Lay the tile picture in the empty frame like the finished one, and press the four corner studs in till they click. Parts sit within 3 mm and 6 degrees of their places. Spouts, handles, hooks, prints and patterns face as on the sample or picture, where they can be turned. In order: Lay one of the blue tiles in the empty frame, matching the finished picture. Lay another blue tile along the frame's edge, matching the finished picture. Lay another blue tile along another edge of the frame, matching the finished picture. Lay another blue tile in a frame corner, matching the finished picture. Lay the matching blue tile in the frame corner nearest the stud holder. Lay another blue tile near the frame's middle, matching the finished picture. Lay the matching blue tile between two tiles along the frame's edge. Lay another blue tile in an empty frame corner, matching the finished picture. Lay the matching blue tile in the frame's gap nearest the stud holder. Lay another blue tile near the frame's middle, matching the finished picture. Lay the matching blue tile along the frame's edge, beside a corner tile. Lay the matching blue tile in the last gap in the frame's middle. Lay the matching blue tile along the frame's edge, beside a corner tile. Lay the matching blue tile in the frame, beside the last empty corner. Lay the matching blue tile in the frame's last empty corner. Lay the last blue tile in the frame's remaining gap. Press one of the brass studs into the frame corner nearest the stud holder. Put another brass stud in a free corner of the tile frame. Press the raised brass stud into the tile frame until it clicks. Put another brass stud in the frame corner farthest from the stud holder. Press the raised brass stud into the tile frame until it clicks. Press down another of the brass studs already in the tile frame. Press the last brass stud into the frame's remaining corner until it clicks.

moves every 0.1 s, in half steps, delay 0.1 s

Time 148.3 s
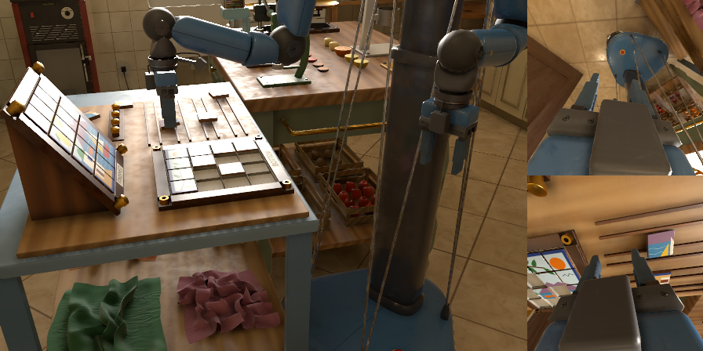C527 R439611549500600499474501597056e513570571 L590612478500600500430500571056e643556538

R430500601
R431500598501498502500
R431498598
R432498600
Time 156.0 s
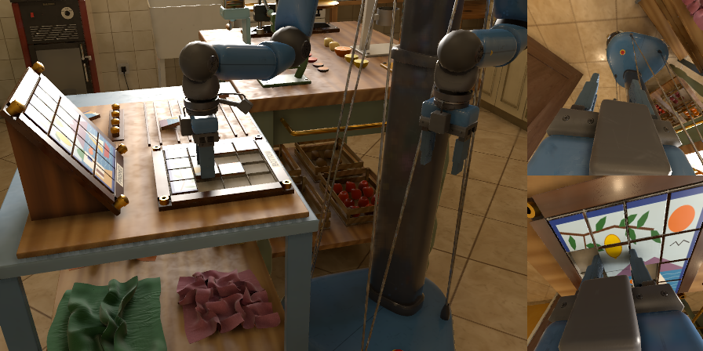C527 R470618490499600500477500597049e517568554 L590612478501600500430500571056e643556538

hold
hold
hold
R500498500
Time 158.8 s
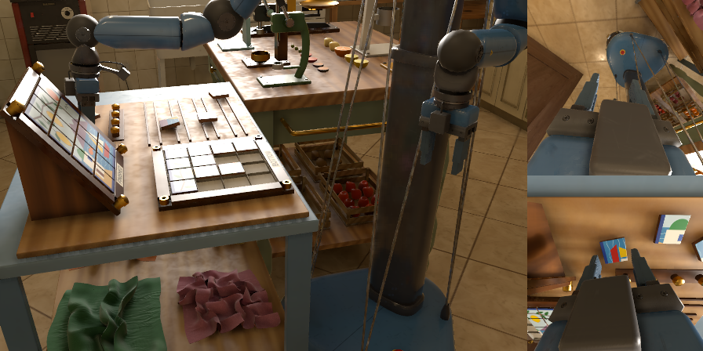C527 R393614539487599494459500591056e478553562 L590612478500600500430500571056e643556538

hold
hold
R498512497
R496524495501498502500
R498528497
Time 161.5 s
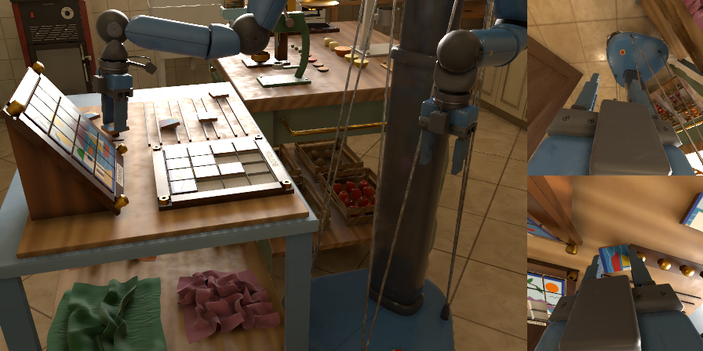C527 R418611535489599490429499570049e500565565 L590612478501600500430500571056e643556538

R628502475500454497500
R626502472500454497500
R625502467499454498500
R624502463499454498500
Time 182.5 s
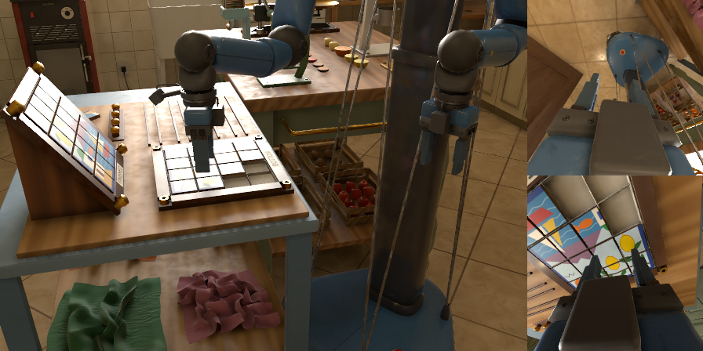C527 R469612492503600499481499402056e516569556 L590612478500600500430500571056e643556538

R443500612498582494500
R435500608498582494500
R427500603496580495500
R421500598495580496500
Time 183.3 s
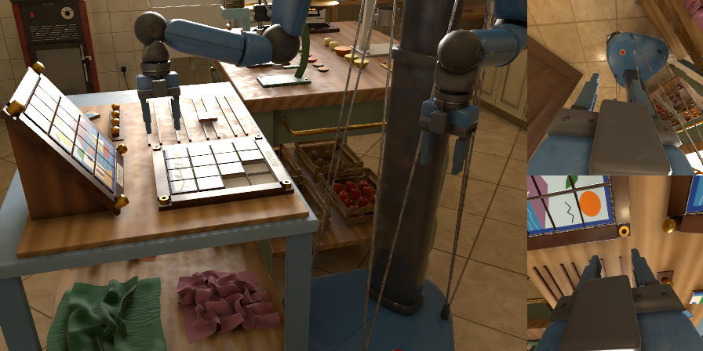C527 R436612536502599486401500487056e508569569 L590612478500600500430500571056e643556538

R385500567494582502500
R381498561494582502500
R376498554495582504500
R374500548496582505500
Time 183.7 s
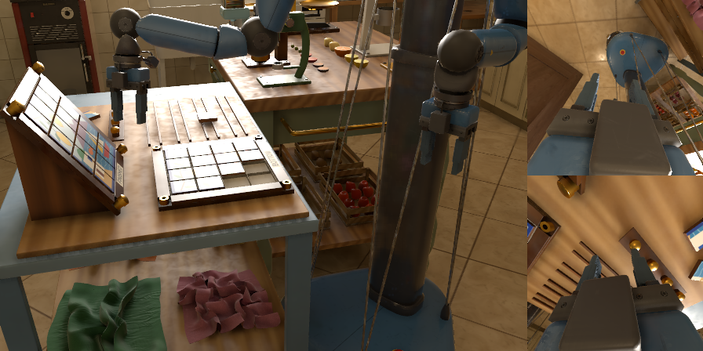C527 R414612549493598482409501541056e497565571 L590612478500600500430500571056e643556538

R372502542498582507500
R381506533498578507500
R398508523498572507500
R426508515500554507500
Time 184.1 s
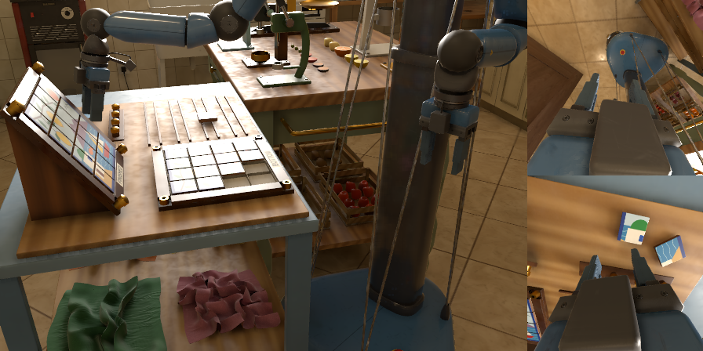C527 R385614560480597489456501590056e475551572 L590612478500600500430500571056e643556538

R458506506499532506500
R482504499501516504500
R494500499
hold
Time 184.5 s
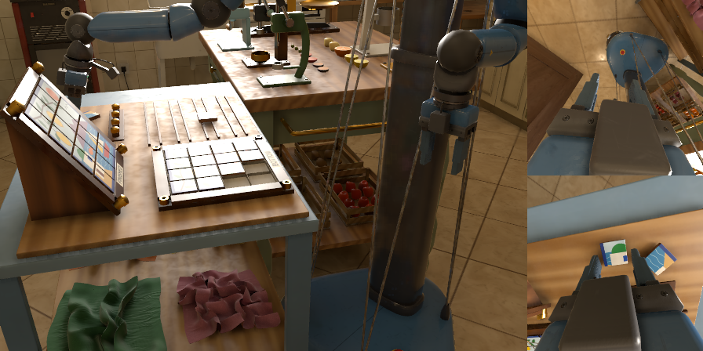C527 R377615561475597494477500597056e470547571 L590612478501600500430500571056e643556538

hold
hold
R498510497
R498518494499500498500
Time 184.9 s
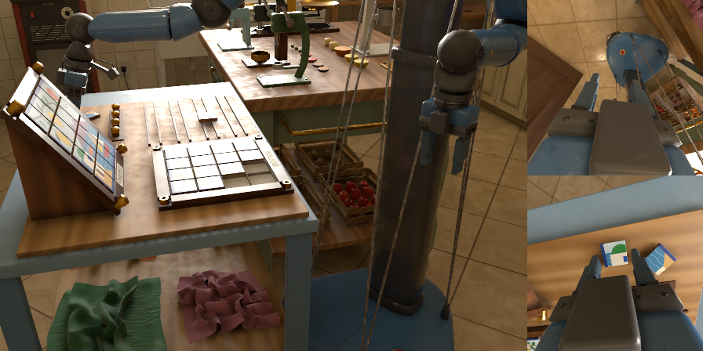C527 R376616561474597494477500597056e470547571 L590612478501600500430500571056e643556538

R499520496
R499520498
R499516498
R500510500
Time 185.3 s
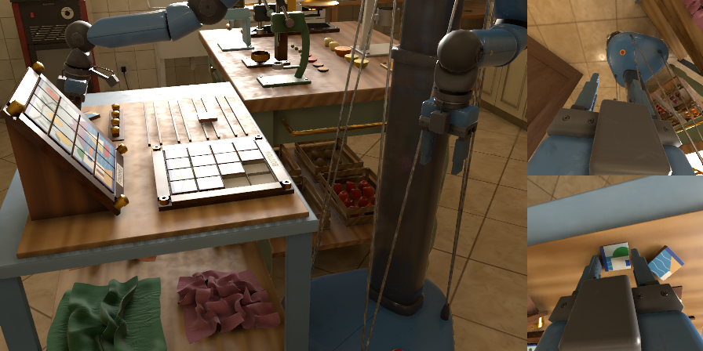C527 R376621561475597494477500597056e468545570 L590612478501600500430500571056e643556538

hold
hold
R500500500
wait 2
R500500500500500500490
hold
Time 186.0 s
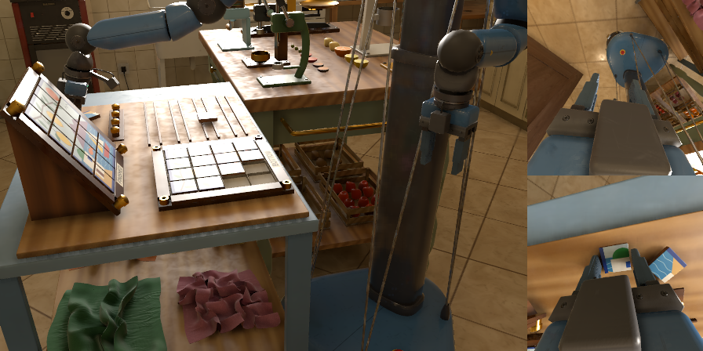C527 R376621561475597494477500597056e468545571 L590612478501600500430500571056e643556538

hold
hold
hold
hold
R500496500500500500496
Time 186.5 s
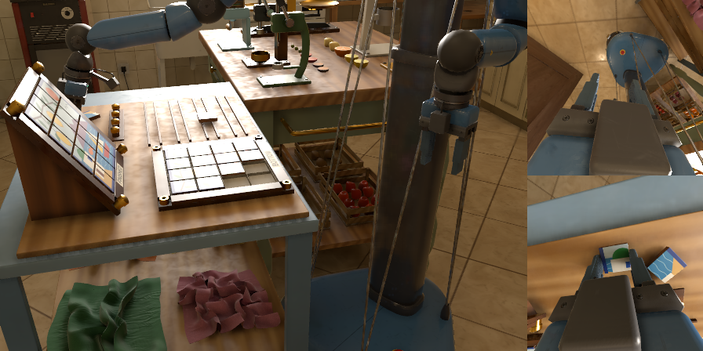C527 R376621561475597494477500597049e468545571 L590612478501600500430500571056e643556538

R500488500
R503478500
R508466497
R516458495
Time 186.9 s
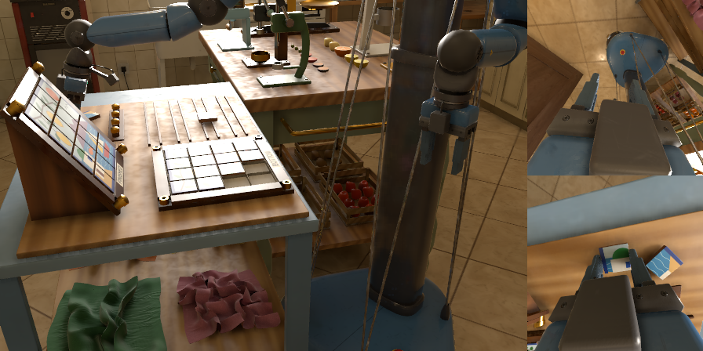C527 R377617560475597494477500597049e470547571 L590612478501600500430500571056e643556538

R539462489
R566474479
R589486469
R606494462
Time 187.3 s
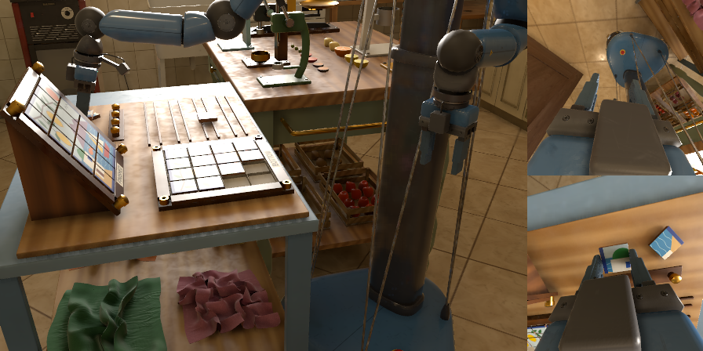C527 R390611556475597494477500597049e484558570 L590612478501600500430500571056e643556538

R611500455
R610502451
R610502446
R607502443
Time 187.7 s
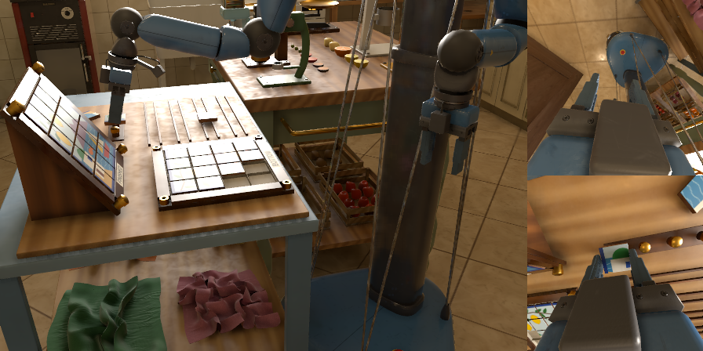C527 R414610546475597494477500597049e505568569 L590612478501600500430500571056e643556537

R605502440
R604502438
R602502432500498500500
R599502429
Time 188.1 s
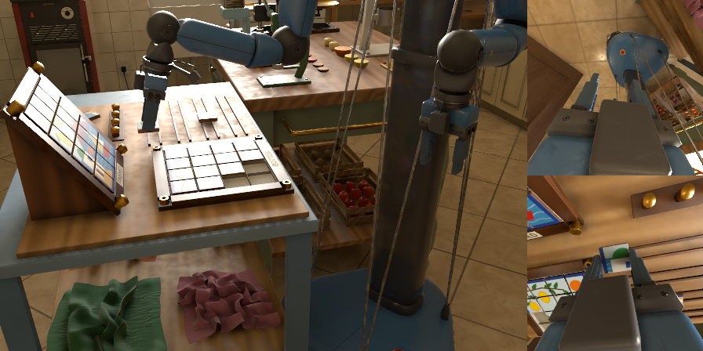C527 R434610534475597494477500597049e518571570 L590612478501600500430500571056e643556537

R596502424
R592500422
R589500419
R589502415
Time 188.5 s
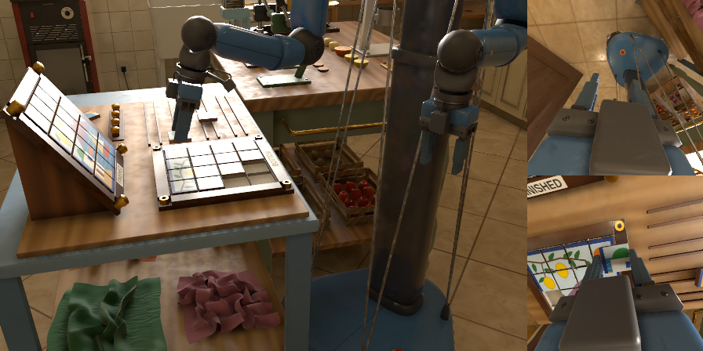C527 R455610517474596495477499597049e528572572 L590612478501600500430500571056e643556537

R585502413
R581502408
R577504406
R574506408
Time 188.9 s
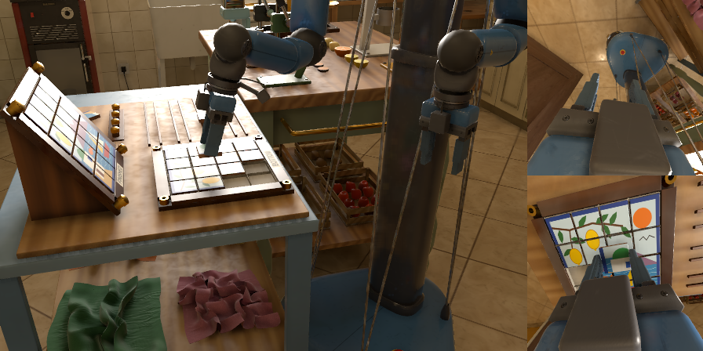C527 R475611496474596495477499597049e528572567 L590612478501600500430500571056e643556538

R562510419
R549512432
R531510455
R515506477
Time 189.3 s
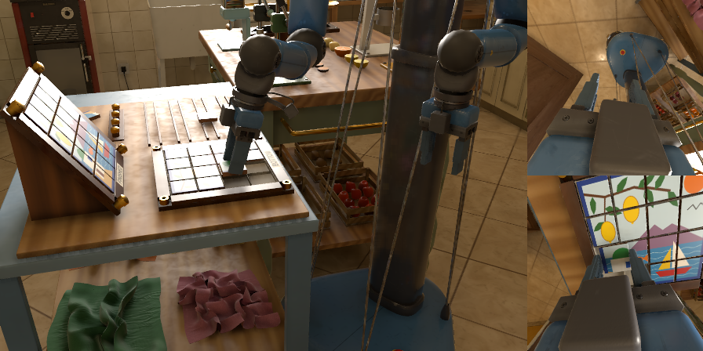C527 R486613481474597495477499597049e527571559 L590612478501600500430500571056e643556538

R504504492
hold
hold
hold
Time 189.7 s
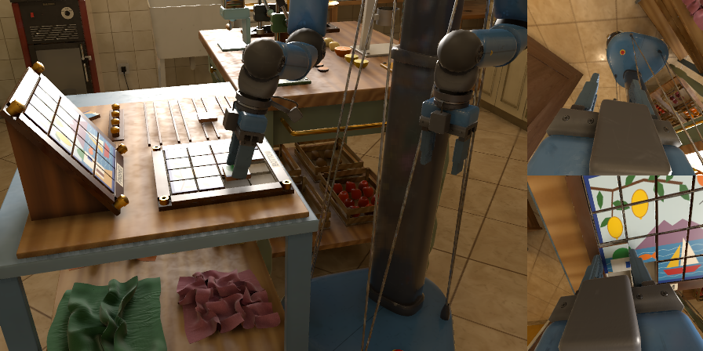C527 R487614480475597494477500597049e527571558 L590612478501600500430500571056e643556538

R500504500
R499510498498500501500
R499514498
R500514500
R500510500
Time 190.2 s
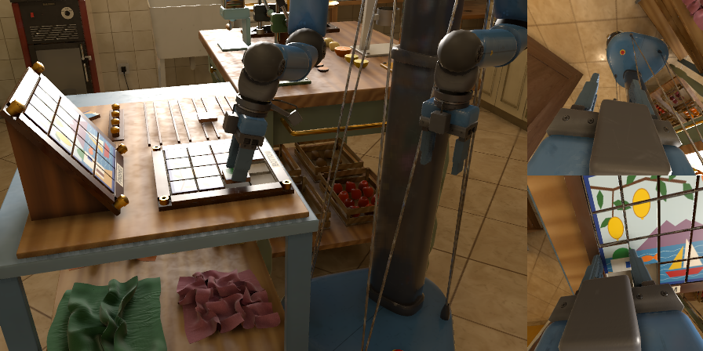C527 R486616480474596494477500597049e527571559 L590612478501600500430500571056e643556538

hold
R500502500
hold
hold
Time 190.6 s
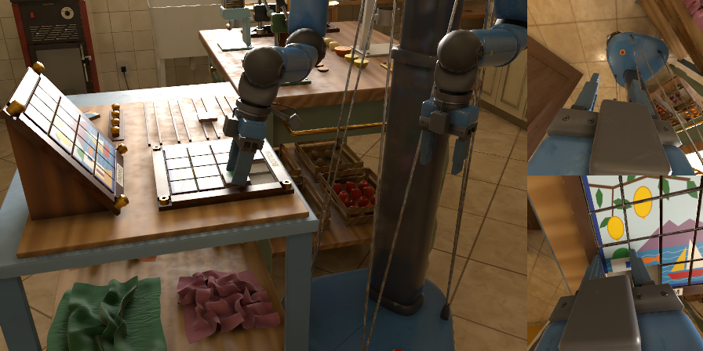C527 R486617480474596493476500597049e527571559 L590612478501600500430500571056e643556538

hold
R500498500500500500510
R500498500500500500507
hold
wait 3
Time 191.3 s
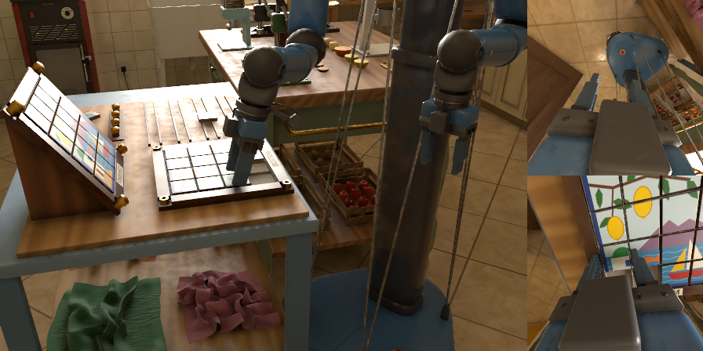C527 R486617480474596493477500597056e527571559 L590612478501600500430500571056e643556538

R500498500
R500494500
R500488503500502500500
R497482510500506500500
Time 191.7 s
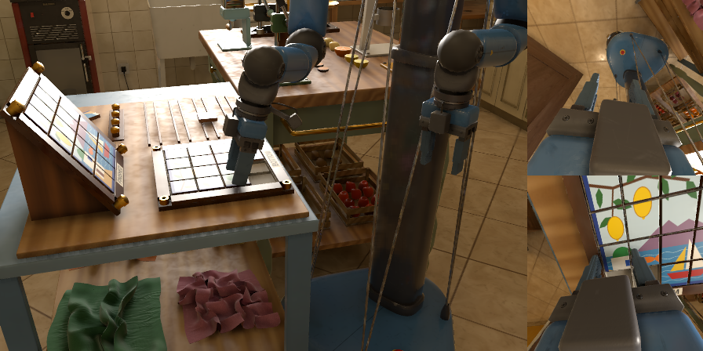C527 R486616480474596494477500597056e527571559 L590612478501600500430500571056e643556538

R493482528500516500500
R486486555500530503500
R479490580500542503500
R474496599500548503500
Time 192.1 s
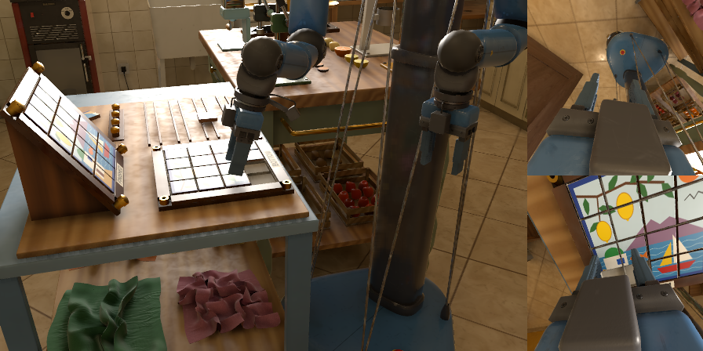C527 R485613486473596497489500599056e528571562 L590612478501600500430500571056e643556538

R470498611501550504500
R470500614504552505500
R470500614504552505500
R470500614502552503500
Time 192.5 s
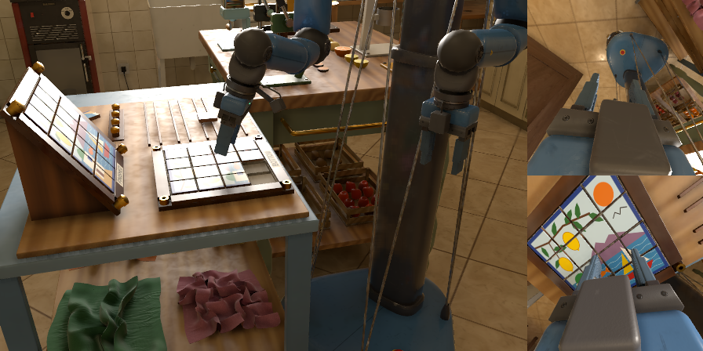C527 R478613513471595509532500595056e534572577 L590612478500600500430500571056e643556538

R471500616502552503500
R471500616504552505500
R471500616505550504500
R473498615505550504500
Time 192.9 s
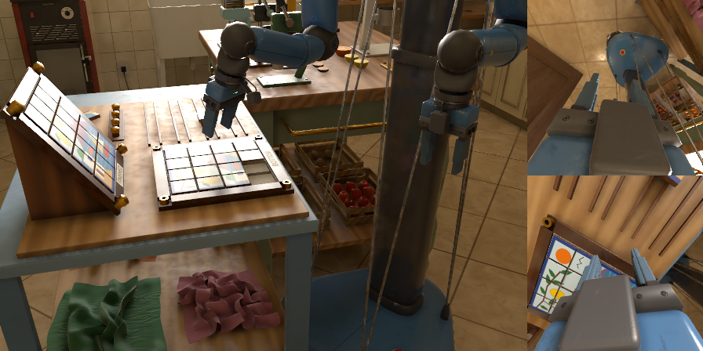C527 R471613538475594521566500575056e541572583 L590612478500600500430500571056e643556538

R473500615505552504500
R473500615504552502500
R476502605504550502500
R480502587504546502500
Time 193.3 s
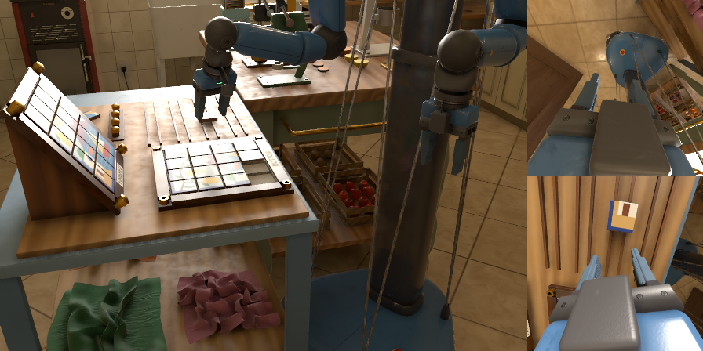C527 R466612564485594532590500544056e544572581 L590612478500600500430500571056e643556538

R485502563506536501500
R491502534504520502500
R496502515503510500500
R499500506
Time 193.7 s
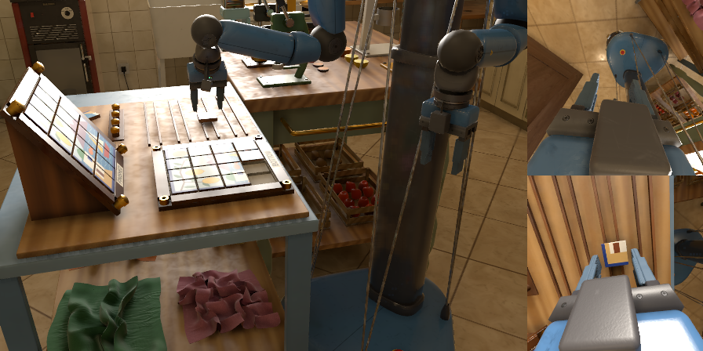C527 R463613575491593536597500523056e543572579 L590612478501600500430500571056e643556538

hold
hold
R497510500498498501500
R496518498
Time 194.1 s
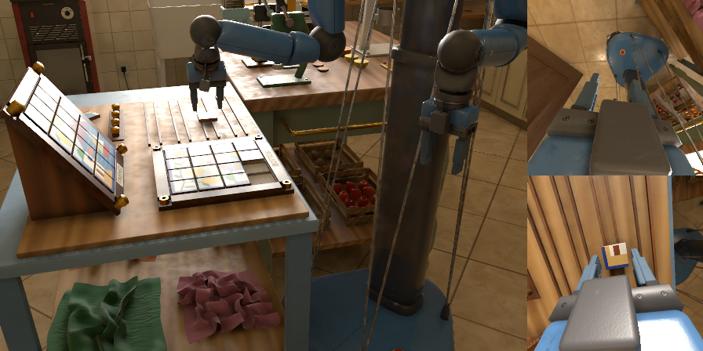C527 R463613576492593537598500522056e543572579 L590612478500600500430500571056e643556538

R499522498
R500520500
R500516500500498500500
R500510500
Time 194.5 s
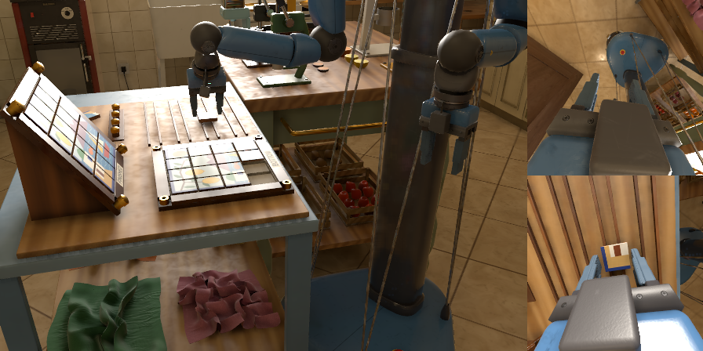C527 R463618575491593536597500523056e543572579 L590612478501600500430500571056e643556538

R500506500
hold
hold
hold
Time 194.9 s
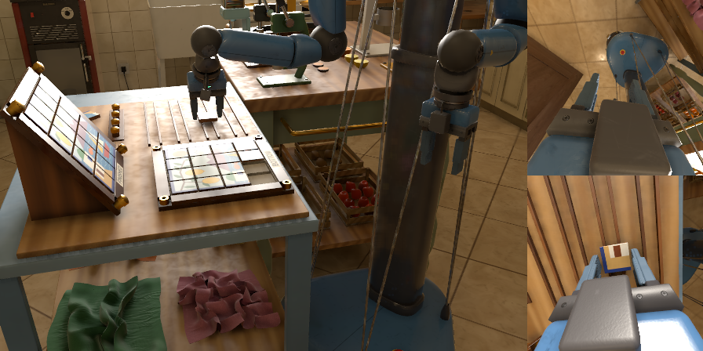C527 R463619575491593536597500523056e543572579 L590612478501600500430500571056e643556538

R500498500500500500490
hold
hold
hold
R500496500
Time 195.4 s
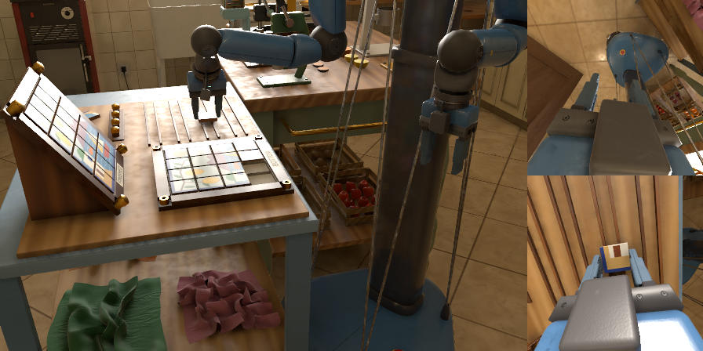C527 R463619575491593536597500523049e543572579 L590612478501600500430500571056e643556538

R500488500500500500496
R500476497500498500500
R503466490500494500500
R511466474500484500500
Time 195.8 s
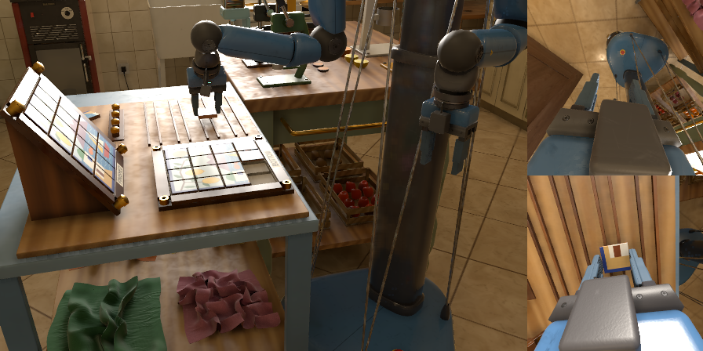C527 R463614574490593536597500525049e543572579 L590612478501600500430500571056e643556538

R520474450500470500500
R528484427500460500500
R537492405500452500500
R543498394500450500500
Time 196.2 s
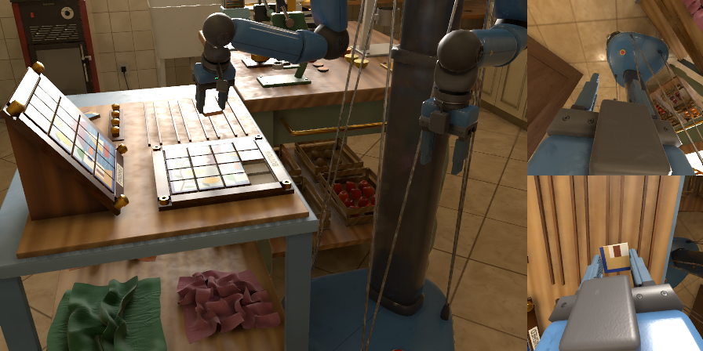C527 R469610559480592532585500552049e546571584 L590612478501600500430500571056e643556538

R544500391499450498500
R544502388499448498500
R544502388499448498500
R544502388499448498500
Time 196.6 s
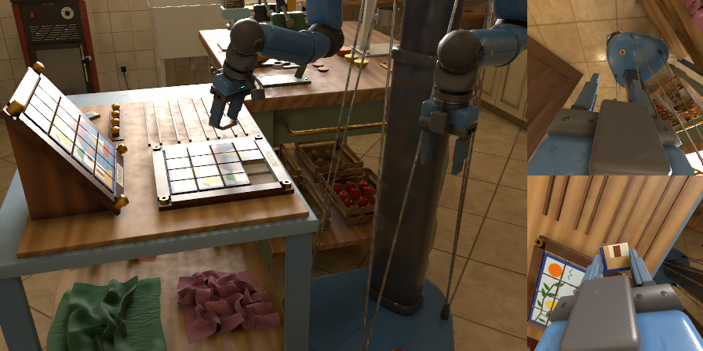C527 R479610535469592523559500580049e540571587 L590612478501600500430500571056e643556538

R546500387499448498500
R547500386499448498500
R547500386499448498500
R546502387499448498500
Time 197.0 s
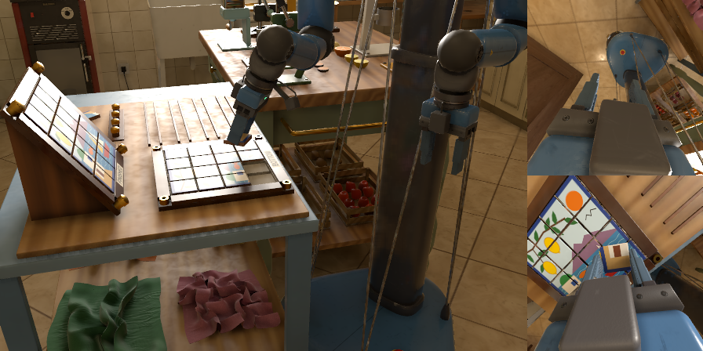C527 R488610514463592511529500596049e535572582 L590612478501600500430500571056e643556538

R547504388499448498500
R543508396499450498500
R536510411499454498500
R527510435499464498500
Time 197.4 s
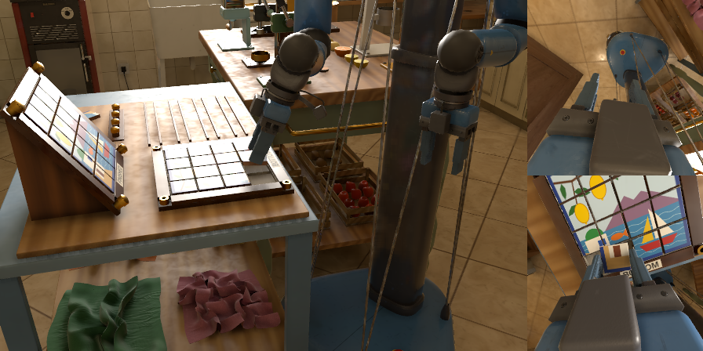C527 R498612489463593495487500599049e532572569 L590612478501600500430500571056e643556538

R515508464499478498500
R508504484500490500500
R502502496
hold
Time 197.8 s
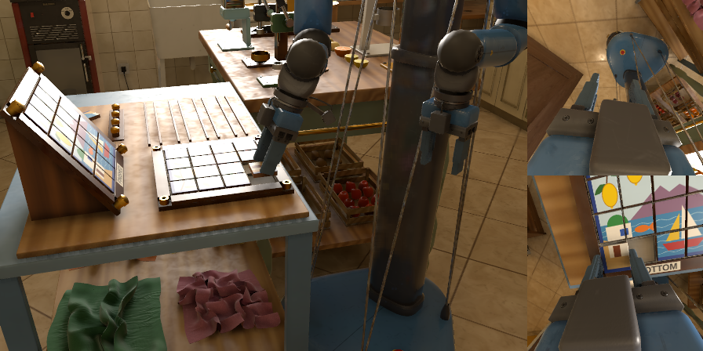C527 R500613484463593492476499597049e532572567 L590612478501600500430500571056e643556538

hold
hold
R499506498498500501500
R499512498
R499514498
